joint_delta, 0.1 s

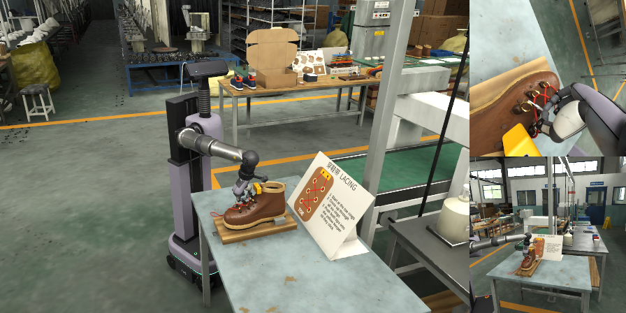R joints 108 25 59 29 -67 -107 107, 592 -270 150, -1 50 -87, -36 -81 -46, 0, tips 15 32 91, 16 44 92, 5 36 58, -8 35 51. Torso joints 677. Base. Camera 1419 -1215 968, -62 65 -44, 73 68 -1

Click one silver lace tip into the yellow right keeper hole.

R546530489573485512503500t501503498i500497498m500500501r500500500 B500500500
